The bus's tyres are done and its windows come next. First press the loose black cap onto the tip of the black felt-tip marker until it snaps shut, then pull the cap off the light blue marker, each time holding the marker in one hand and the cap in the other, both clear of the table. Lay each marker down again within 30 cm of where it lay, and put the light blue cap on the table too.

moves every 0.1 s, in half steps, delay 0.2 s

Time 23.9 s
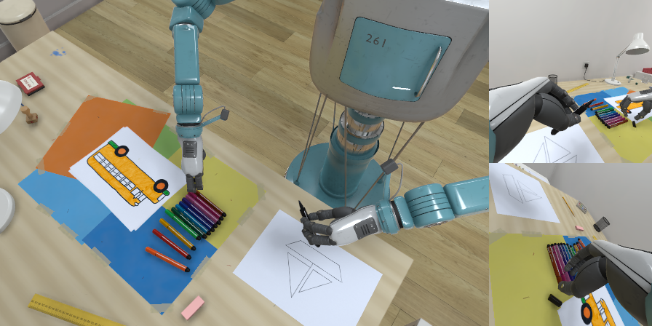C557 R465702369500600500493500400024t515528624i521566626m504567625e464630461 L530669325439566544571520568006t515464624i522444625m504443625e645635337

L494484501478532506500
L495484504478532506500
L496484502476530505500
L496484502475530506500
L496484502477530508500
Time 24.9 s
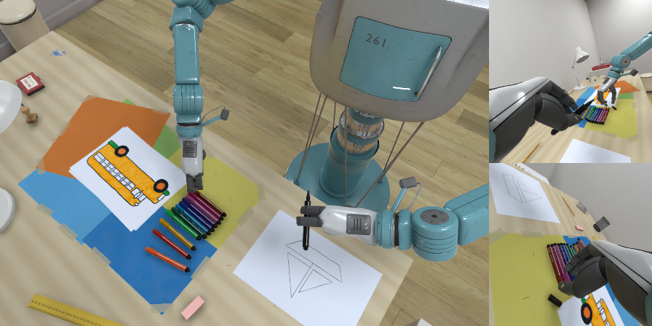C557 R465702369500600500493500400024t515528624i521566626m504567625e464630461 L528662325456579542589545509006t515464624i522444625m504443625e632634338

L496480499481526506500
L494478501485520504500
L497480500492512501500
L500490500
hold
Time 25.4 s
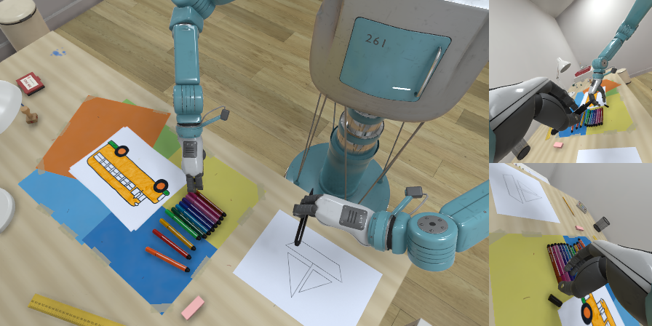C557 R465702369500600500493500400024t515528624i521566626m504567625e464630461 L527657325461584537586548482006t515464624i522444625m504443625e626629336

L500500500500500500500
hold
R499502502t500502500i500498500m500498500 L500500500
R494508515t500504499i500497499m500499500
R487516530t501509498i500494498m500498499
R482524537t500501500i500499500m499500500 L499500502
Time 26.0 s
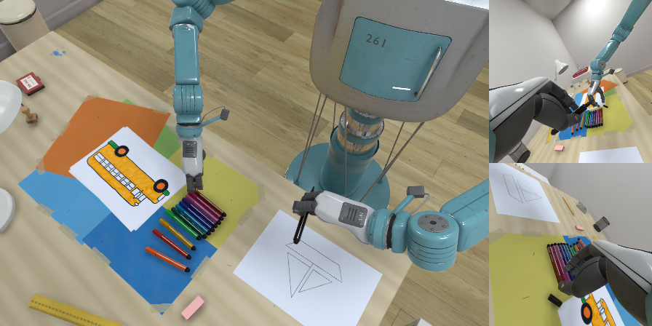C557 R464703370500600500493500400021t515529624i521565625m504566625e464629462 L527656325461584537586548480006t515464624i522444625m504443625e625629336

R485532534500498500500t500504499i500497500m500498500
R489536522t500507498i500495499m500497499
R494536511t500498500i500501500m501500500
R500530503t500495502m500500501
R502520501t499493502m500501501
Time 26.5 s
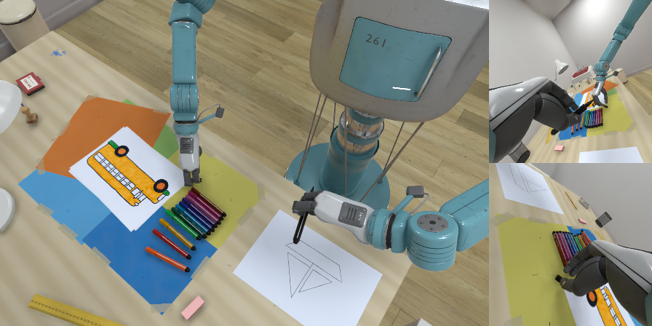C557 R461711377500600500494500400010t516537622i521559624m504563624e464629465 L527656325462584537586548481006t515464624i522444625m504443625e625629336

R500510500i500502501
Rt500499500
R499506502502500501500
hold
hold
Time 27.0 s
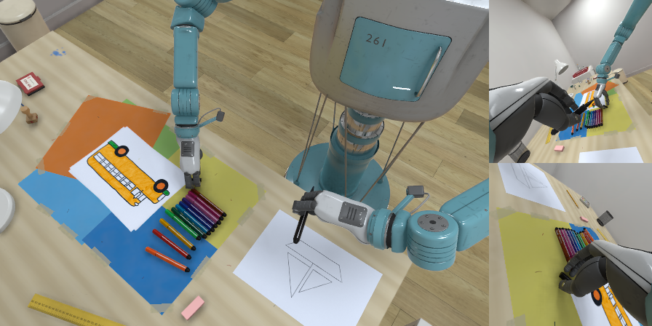C557 R461713377500600499494499400018t515530624i521564626m504563625e465631464 L527656325461584537586548480006t515464624i522444625m504443625e625629336

Rm500502501
hold
R501504506
Rm499502502
R501506506m499502501
R501506506
R501506506
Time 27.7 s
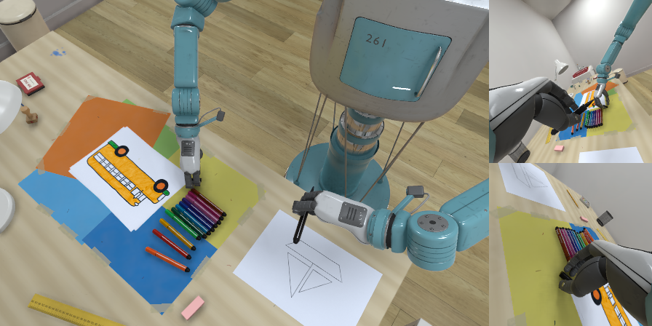C557 R461713377499600499494499400019t515530624i521564626m504564626e465630465 L527656325461584537586548481006t515464624i522444625m504443625e625629336

Lt504480492
hold
Rm501500500
hold
R502502504m501499500
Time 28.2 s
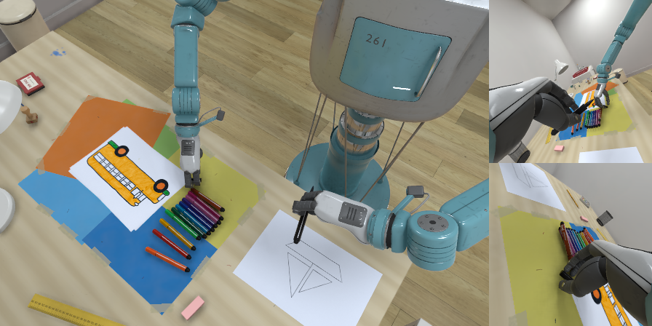C557 R461713378499600499494499400019t515530624i521564626m503565626e465630465 L527656325461584537586548480006t516464624i522443625m504443625e625629336

R502500504
R502502504
Rm500499500
R500504503m500499500
R500506503
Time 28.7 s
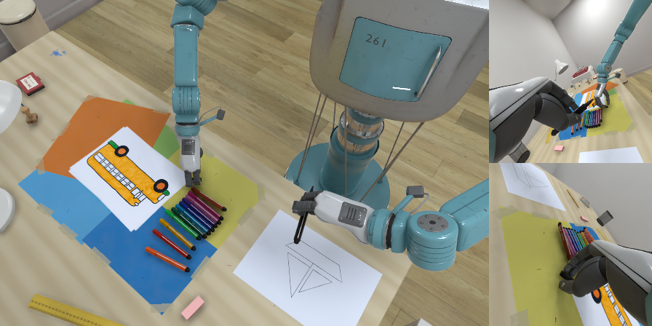C557 R461713378499600500494500400019t515530624i521564626m504564625e465630465 L527656325461584537586548481006t516464624i522443625m504443625e625629336

hold
hold
R500504500
Rm499502501
Rm499503501
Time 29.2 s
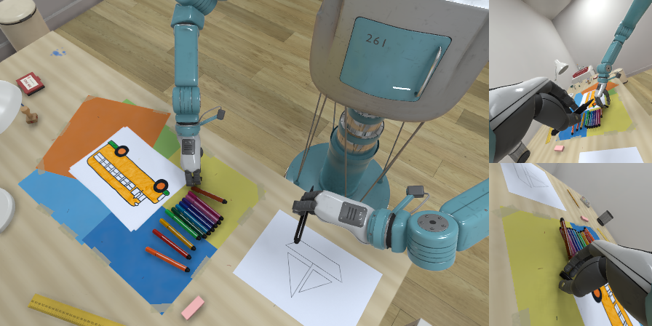C557 R461713379499600500494500400018t515530624i521564626m505562625e465630466 L527656325461584537586548480006t516464624i522443625m504443625e625629336

hold
Rm500504501
hold
hold
hold
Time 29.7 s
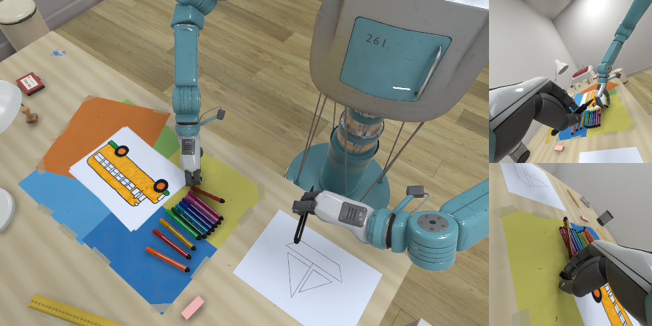C557 R461713379499600499494499400018t515530624i521564626m504563625e465630466 L527656325461584537586548480006t516464624i522443625m504443625e625629336

hold
hold
hold
hold
Lt502480492i498513495
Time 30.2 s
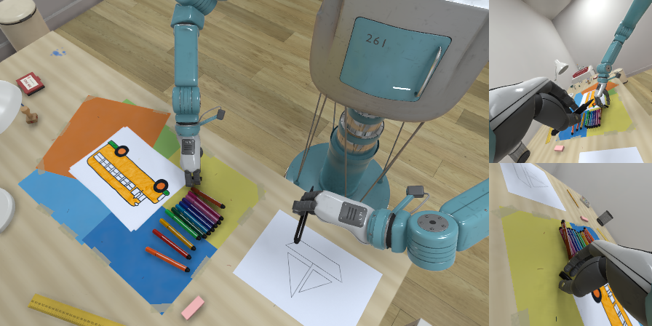C557 R461713379499600499494499400019t515530624i521564626m504565625e465630466 L527656325461584537586548480006t516464624i522443625m504443625e625629336

hold
R500506500
R501506498
R501506498m500501500
R501504498m500499500
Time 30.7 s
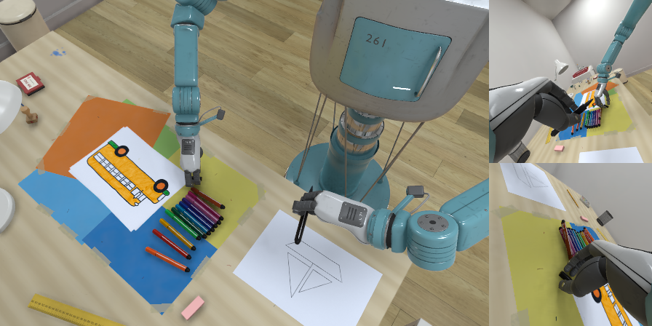C557 R461713378499600499494499400020t515530624i521564626m504565626e465630465 L527656325461584537586548480006t516464624i521443625m504443625e625629336

R501504498
R501504496
hold
R501504498m501501501
R501504498
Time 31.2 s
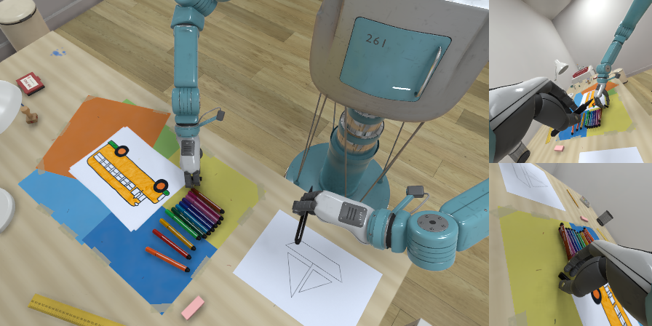C557 R461713377499600499494499400019t515530624i521564626m504563625e465630465 L527656325461584537586548480006t516464624i521443625m504443625e625629336

hold
hold
hold
R502498501m499502500
R500492503
R498492506m499502500
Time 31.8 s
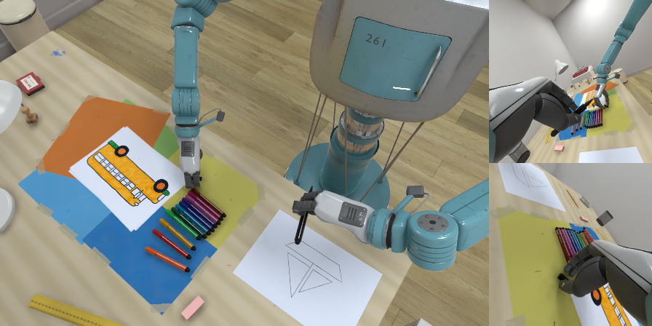C557 R461713377499600500494499400018t515530624i521564626m505563625e465630465 L527656325461584537586548480006t516464624i521443625m504443625e625629336

R497496508m499500500
R498504506m500499500 Lt501481493
R498508503
R499510502
R500508500
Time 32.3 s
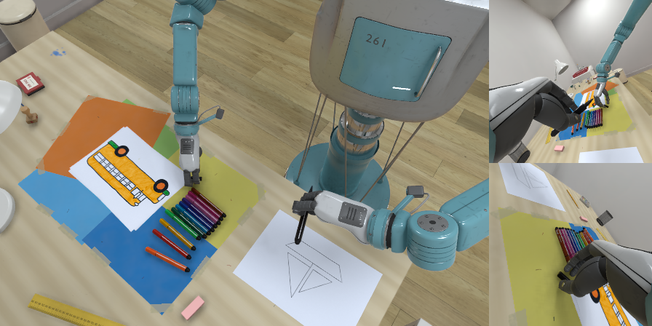C557 R461712378500600500494500400019t515530624i521564626m504564625e465629465 L527656325461584537586548480006t515464624i521443625m504443625e625629336

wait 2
Rt500502500i500497500m500497500
Rt500505500i500495500m500495500
Ri500495500m500495500
Rt500505500i500494500m500495500
Rt500504500i500494500m500495500
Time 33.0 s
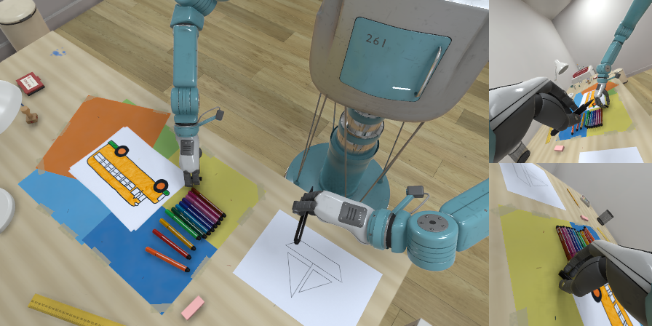C557 R460713378500600500494500400013t515532624i521561626m504561626e465630465 L527656325461584537586548481006t515464624i521443625m504443625e625629336

Rt500504500i500493500m500494500
Rt500504499i500496498m500498499
R500502503t500508497i500495497
Rt501508497
R500502500
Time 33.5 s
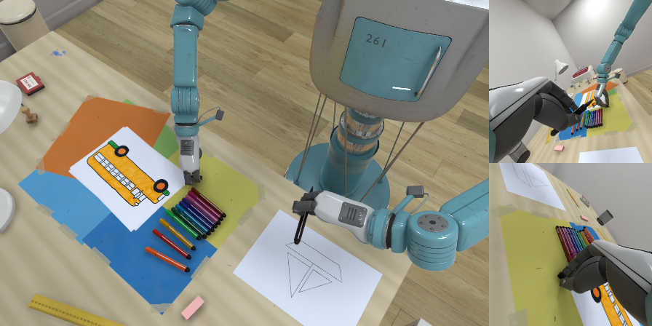C557 R460713378500600500494500400007t515534625i521556626m504556626e465630465 L527656325461584537586548481006t515464624i521443625m504443625e625629336

R500498500i499496499m501498499
R501486498
R501472498
R511456496498494499500
R525444494497486498500
